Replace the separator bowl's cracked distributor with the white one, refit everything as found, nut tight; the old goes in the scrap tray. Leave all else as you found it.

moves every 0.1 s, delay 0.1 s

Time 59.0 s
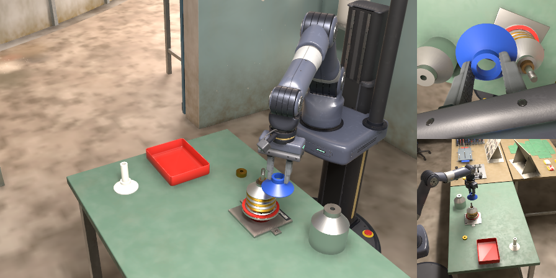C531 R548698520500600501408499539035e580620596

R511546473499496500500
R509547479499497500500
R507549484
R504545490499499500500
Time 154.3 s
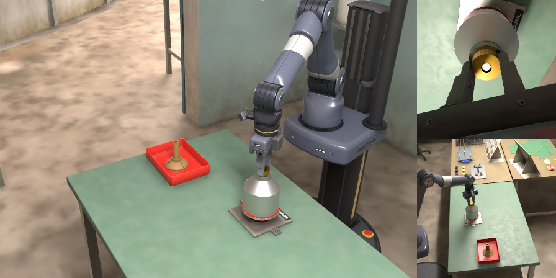C531 R540703541500600500550500587033e579610609

R500500502500507500500
R500500502500507500500
R500500502500507499500
R500500502500507500500
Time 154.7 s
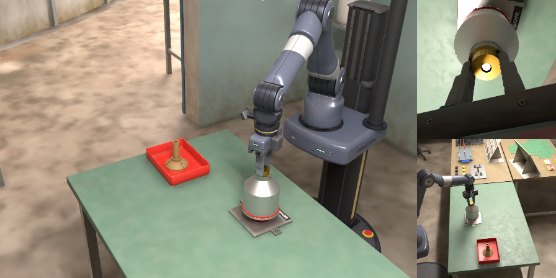C531 R540703541500600500557500582033e579610609

R500500502500507500500
R500499501500498500500
hold
hold
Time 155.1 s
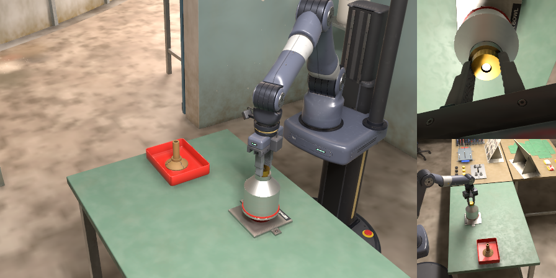C531 R540703541500600500561500579033e578610609

hold
hold
R500499501500499500517
hold
hold
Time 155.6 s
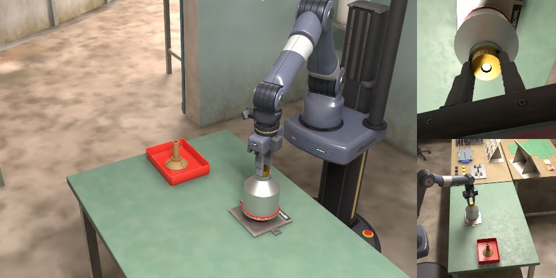C531 R540703541500600500560500580038e578610609

hold
R500496501
R500489501
R500479502
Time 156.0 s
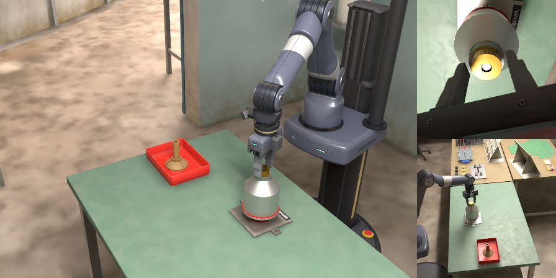C531 R540703541500600500559500581050e579610609

R500468502
R500462501
R500462501
R500467501
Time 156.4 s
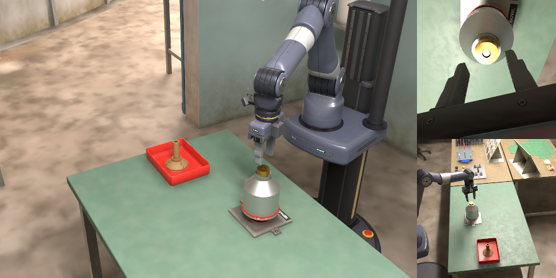C531 R539690541500600500559500581050e580607612

R500476501
R501485501
hold
hold
